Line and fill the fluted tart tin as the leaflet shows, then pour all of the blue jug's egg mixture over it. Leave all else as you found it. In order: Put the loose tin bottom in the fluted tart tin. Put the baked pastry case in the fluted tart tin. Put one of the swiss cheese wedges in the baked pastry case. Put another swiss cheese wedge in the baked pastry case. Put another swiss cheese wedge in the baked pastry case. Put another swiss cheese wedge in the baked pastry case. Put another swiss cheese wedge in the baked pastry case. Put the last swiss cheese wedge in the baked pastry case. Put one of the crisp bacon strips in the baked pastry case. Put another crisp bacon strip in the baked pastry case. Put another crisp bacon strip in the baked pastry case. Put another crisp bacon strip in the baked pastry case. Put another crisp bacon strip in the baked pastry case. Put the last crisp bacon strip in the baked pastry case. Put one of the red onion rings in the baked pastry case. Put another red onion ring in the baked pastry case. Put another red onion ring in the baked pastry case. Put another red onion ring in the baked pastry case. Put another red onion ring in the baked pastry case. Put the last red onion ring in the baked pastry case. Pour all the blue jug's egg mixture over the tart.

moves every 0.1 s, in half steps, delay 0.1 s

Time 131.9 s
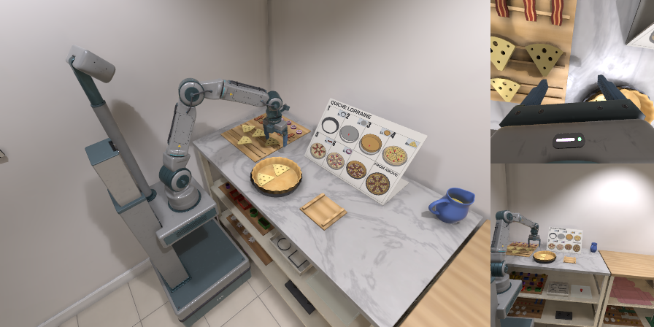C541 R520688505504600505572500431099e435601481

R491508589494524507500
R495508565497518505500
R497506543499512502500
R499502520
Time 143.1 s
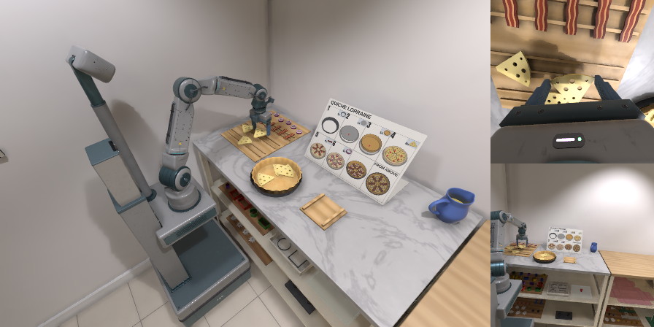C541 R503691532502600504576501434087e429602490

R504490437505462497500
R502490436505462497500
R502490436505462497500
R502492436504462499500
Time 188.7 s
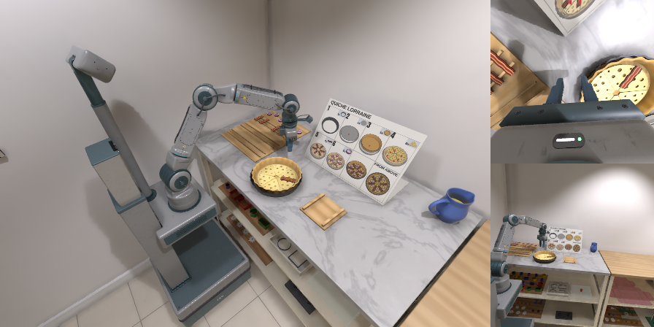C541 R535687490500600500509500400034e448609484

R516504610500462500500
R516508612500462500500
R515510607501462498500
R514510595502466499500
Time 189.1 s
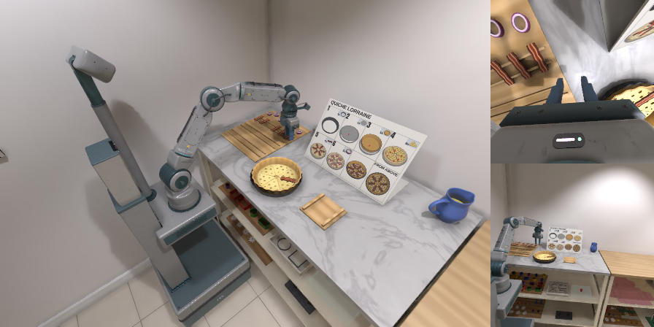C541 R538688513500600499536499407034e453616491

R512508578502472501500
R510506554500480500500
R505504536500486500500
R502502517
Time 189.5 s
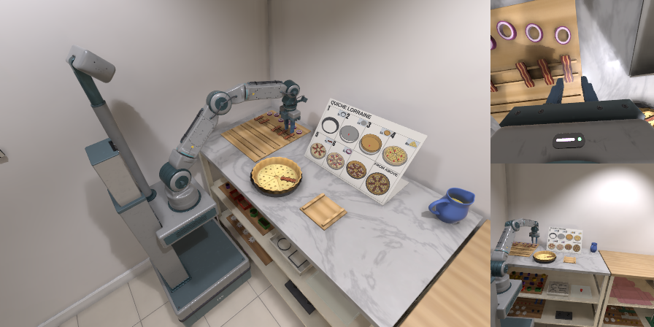C541 R540690529500600499554500416034e458624497

hold
hold
R500500500
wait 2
R500518500e497504510
R500534500
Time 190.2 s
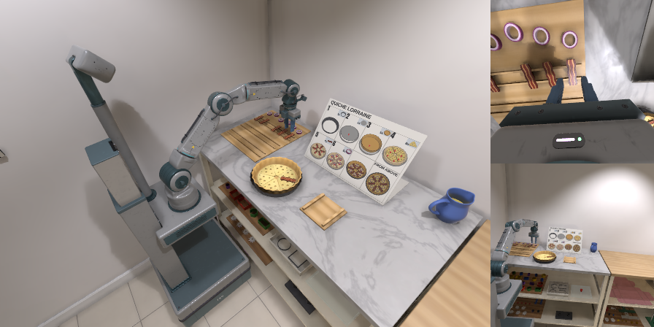C541 R541690531500600500556500417034e459625498

R499544502
R500540500
R500534500
R500526500
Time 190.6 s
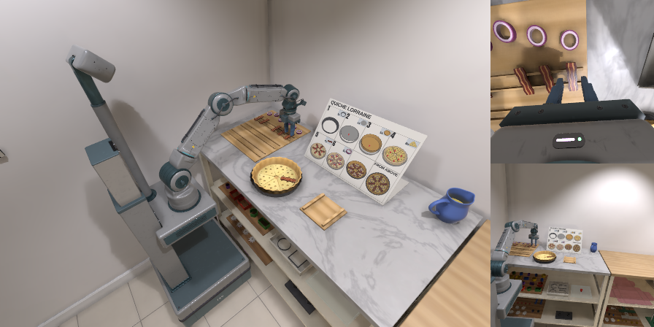C541 R541698531500600500556500417034e459626499

R500514500
hold
hold
R500500500500500500484
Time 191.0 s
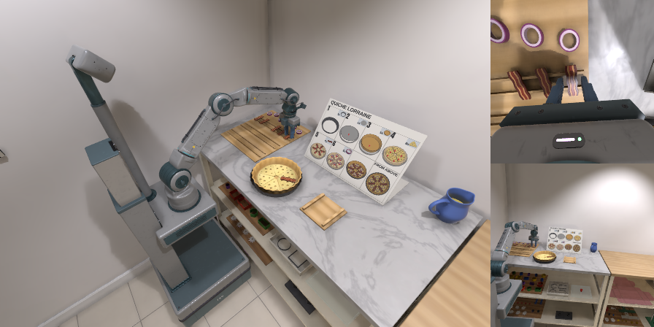C541 R541701531500600500556500417034e459627500

hold
hold
hold
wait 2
R499476496
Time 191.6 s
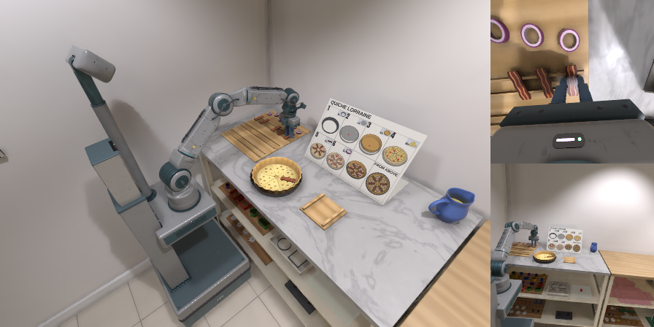C541 R541701531500600500556500417021e459627500

R497454489
R492442461
R487450432
R482458404
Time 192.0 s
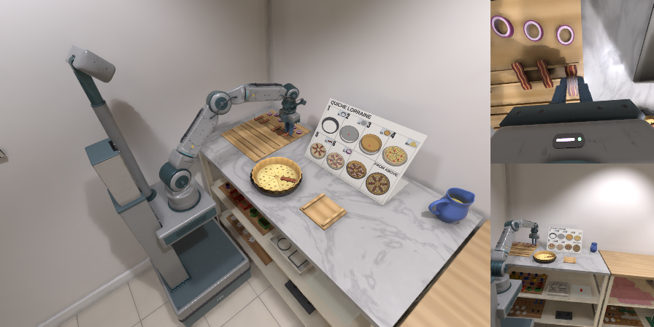C541 R540693526500600500556500417021e458624498

R479466393500498500500
R478478387
R479484385
R479492385
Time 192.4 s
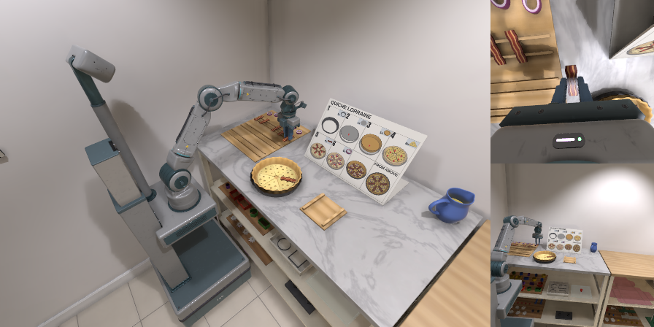C541 R536687505500600500557500418021e451612487

R477498384500498500500
R477508384
R478514387
R481520393e488486468
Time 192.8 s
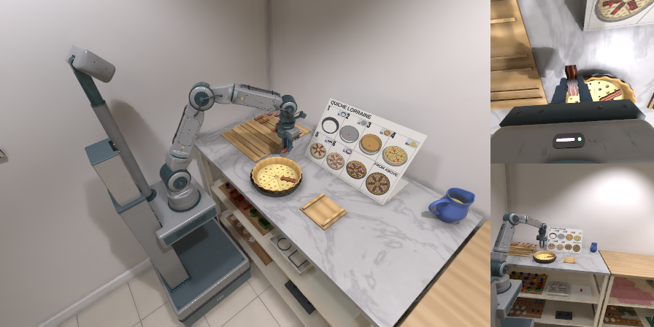C541 R531687482500600500558500418021e446605477

R481522402
R485520426
R491512450500498500500
R496506476
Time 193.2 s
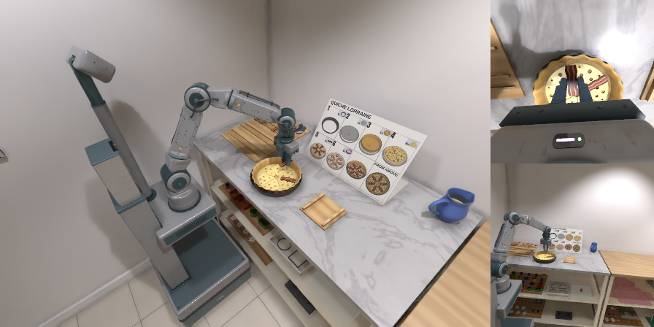C541 R528691464500600500558500418021e444603471

R498502491
hold
hold
hold
R499516502
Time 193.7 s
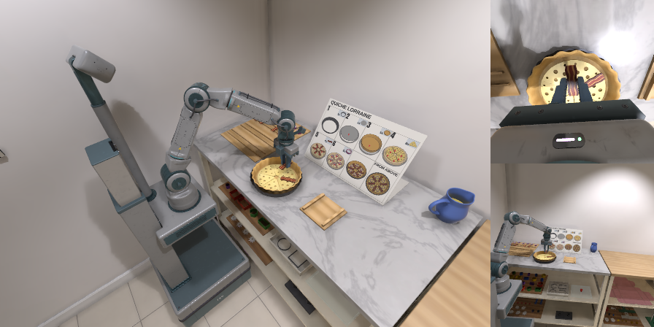C541 R527691462500600500558500419021e444602470

R499532502
R499540502
R500536500
R498528499
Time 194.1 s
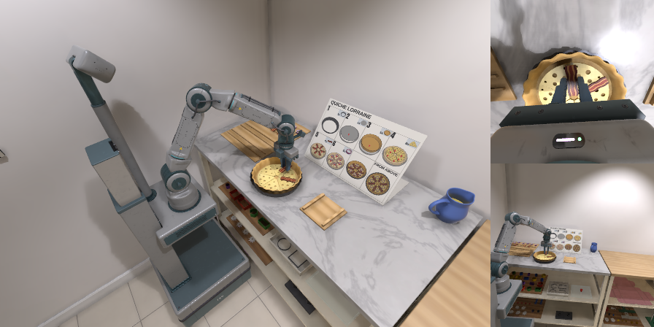C541 R527697462500600500558500419021e446603470

R498524499
R500512500
R500506500500502500505
hold
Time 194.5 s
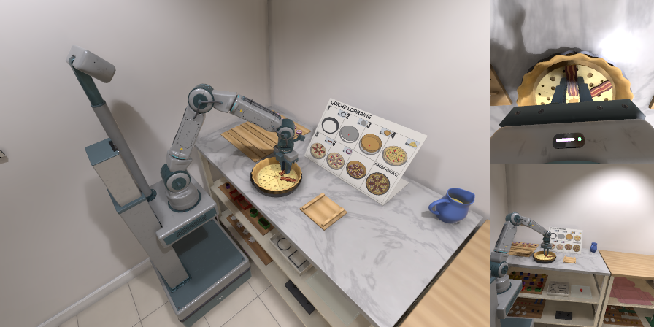C541 R527701462500600500558500419021e447604471

R500500500500500500500
hold
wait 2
R499476502
R500452506
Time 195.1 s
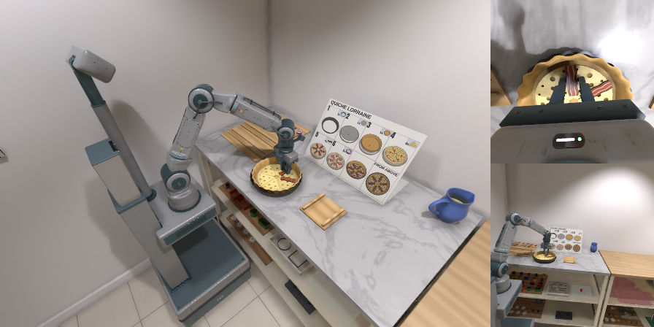C541 R527701462500600500558500419026e447604471

R501440527
R505448553500498500508
R507464585
R508478603500498500500
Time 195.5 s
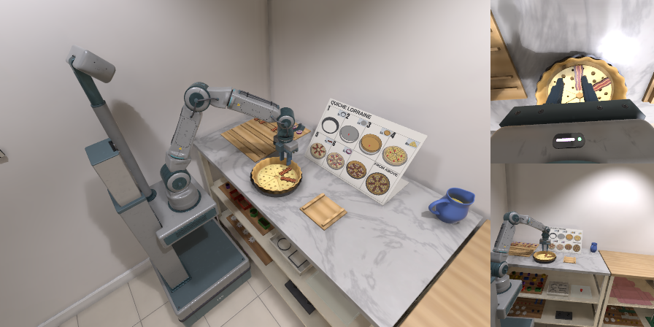C541 R528690469500600500559500419034e444603471

R509490614499498502500
R509492616499496502500
R509496616500496500500e509522550
R508496618
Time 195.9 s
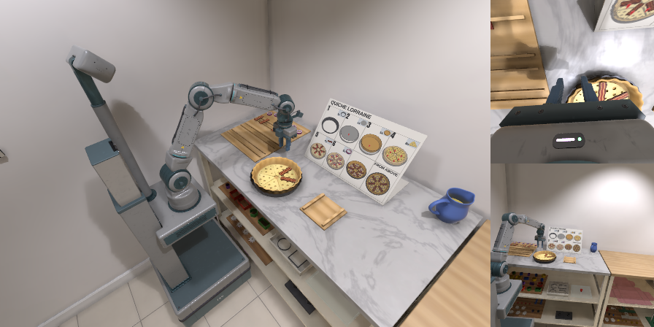C541 R529688492500600499560500420034e445605478

R508500618500498500500
R509502616500496500500
R509504616
R509504616
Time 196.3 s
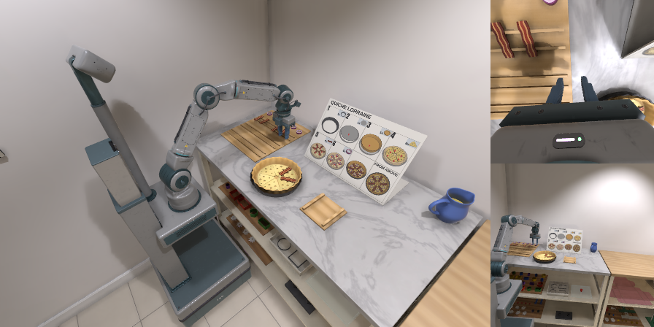C541 R531688516500600499562500421034e447611489

R508506610500498500500
R508508602
R506508578502498501500
R504506555502498499500
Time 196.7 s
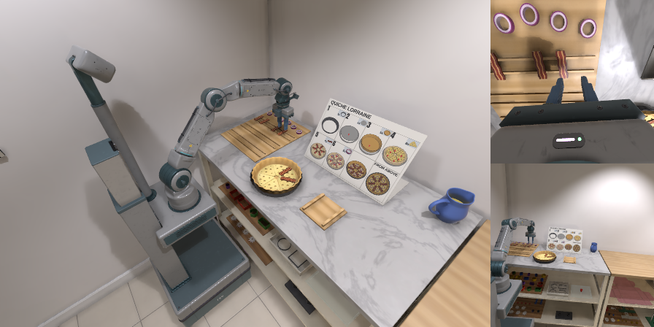C541 R533689537500600499563499422034e452620499

R502502525
hold
R502500501500500500500
hold
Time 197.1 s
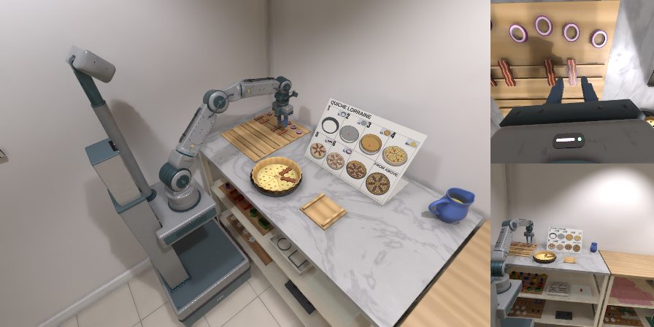C541 R533690542500600500563500422034e454624502

hold
hold
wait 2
R499518498
R499536498
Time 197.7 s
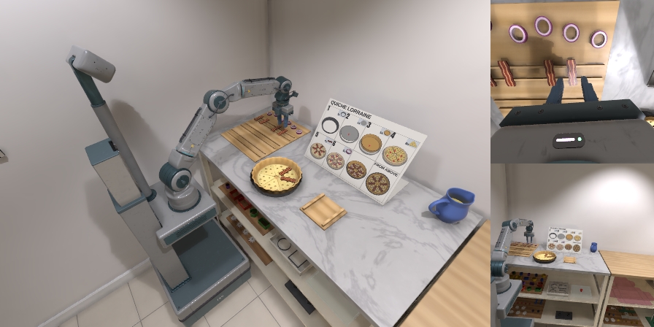C541 R533690542500600500563500422034e454624502

R498546499
R498542499
R498532499
R500524500
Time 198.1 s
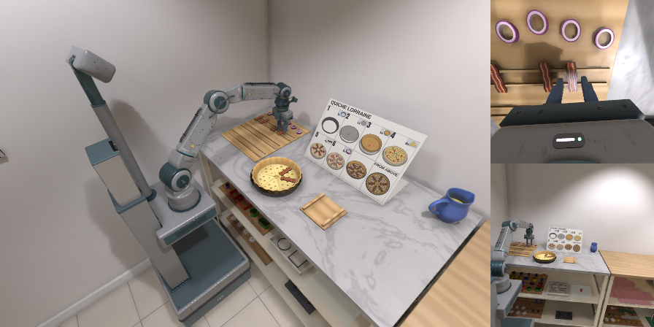C541 R532699542500600500563500423034e454625503

R500514500
hold
hold
hold
R500500500500500500484
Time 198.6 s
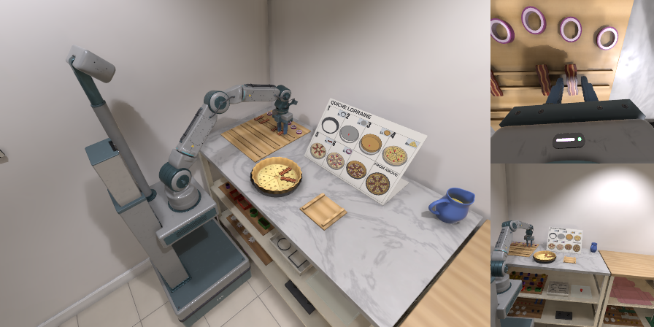C541 R532701542500600500563500423034e455625503

hold
hold
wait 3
R499476496
R496454484
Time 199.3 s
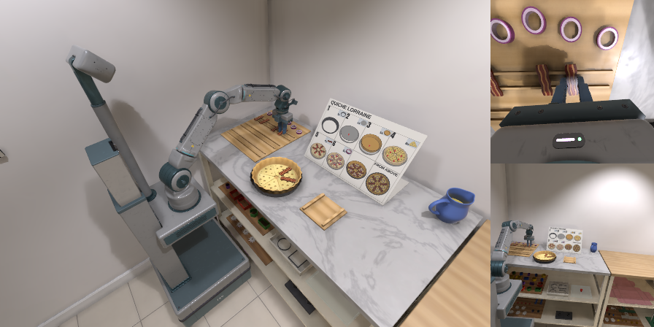C541 R532701542500600500563500423021e455625503

R488448453e475462477
R477464422
R469478399500502500500
R468484388
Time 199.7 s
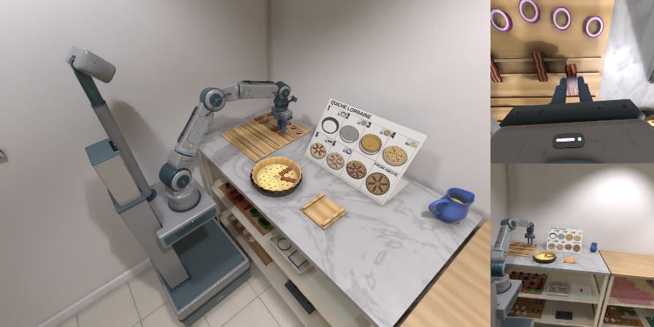C541 R530693534500600500563500423021e450618498

R467488384499502502500
R467490384499502502500
R465492381
R465494383500502500500
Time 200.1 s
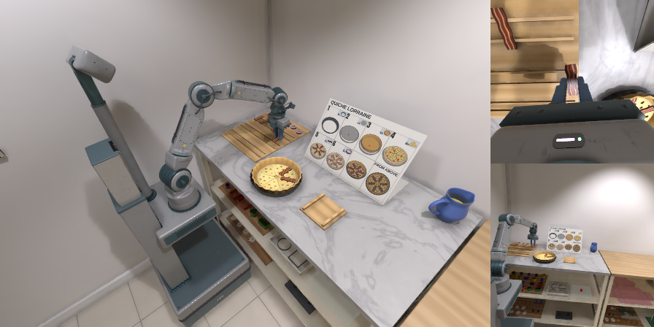C541 R524690511500600500562500422021e442607486

R467496384500504500500
R466498386
R465500383
R467502384498502501500
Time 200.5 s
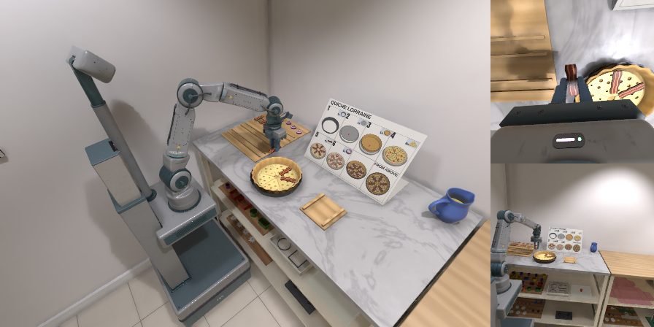C541 R517689487500600500561500420021e434599474

R467504384
R466506386500502500500
R467506390500502500500
R469506399
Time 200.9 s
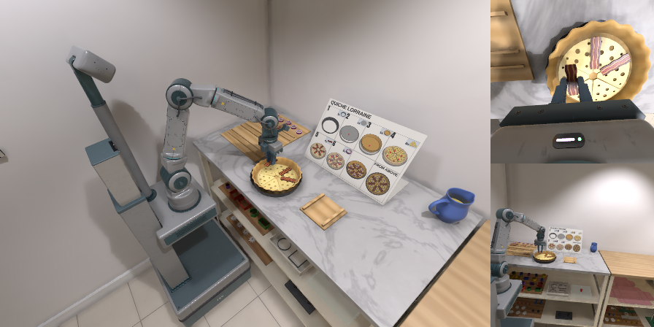C541 R510690464500600500560500420021e429595465

R477506422500502500500
R484504444
R493502473
R498500491
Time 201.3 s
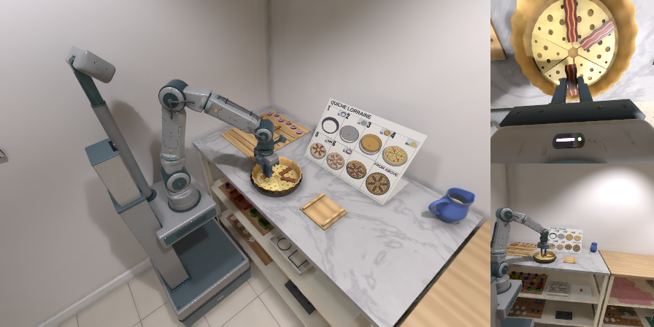C541 R505691447500600501559500419021e426594459

hold
hold
hold
R500516500
R500532500
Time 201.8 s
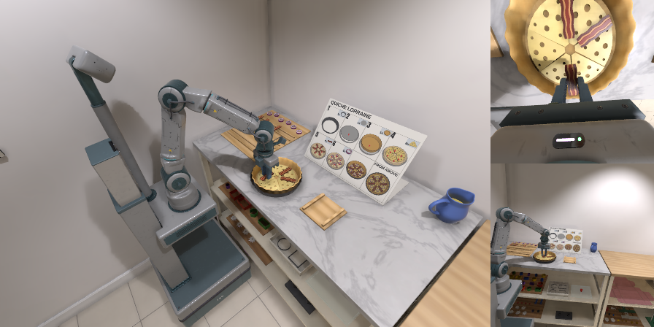C541 R505691446500600500559500419021e426594459

R501540498500502500500
R501534498
R498528499
R499522502
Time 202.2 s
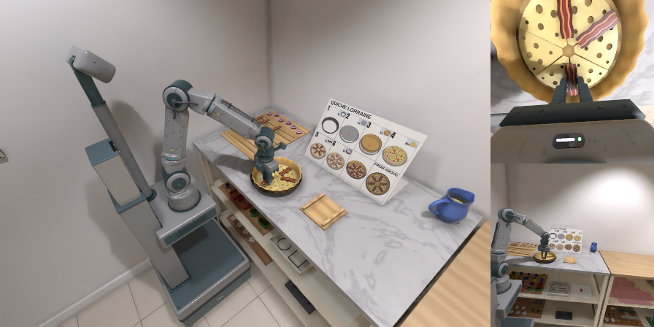C541 R505698445500600500558500419021e429595460

R500514500
R500504500500500500515
R500500500500500500505
hold
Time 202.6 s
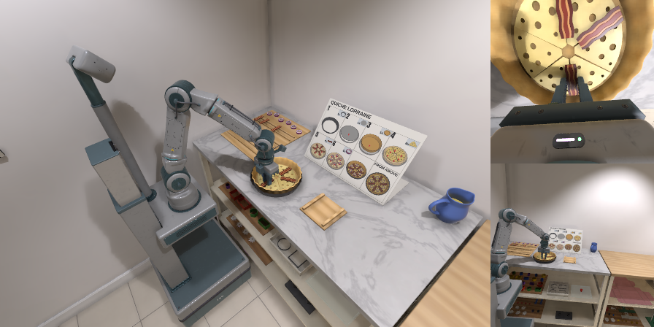C541 R505701446500600500558500419021e431595461

hold
hold
hold
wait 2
R499476502
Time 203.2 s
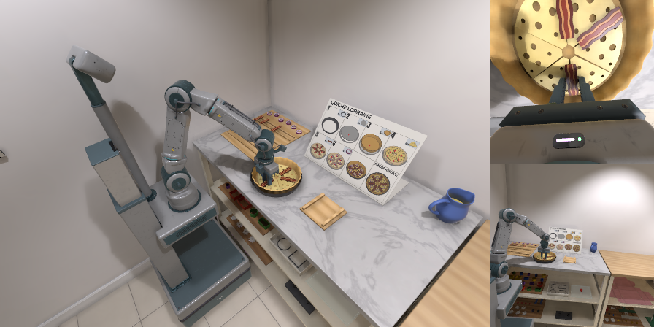C541 R505701446500600500558500419026e431595461

R500452506
R501442529
R502452556500500500508
R504468586
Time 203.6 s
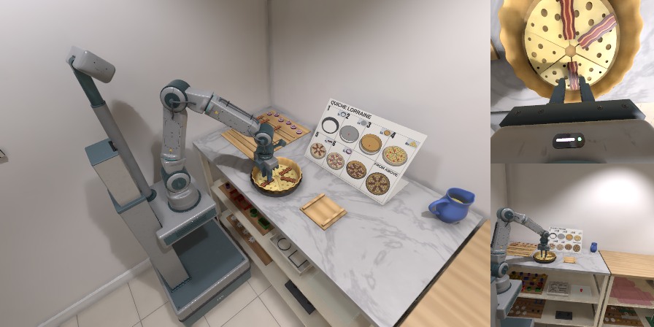C541 R505693448500600500558500418026e427594460

R503480604e493500527
R504488617499500502500
R504492619
R504492617500502500500
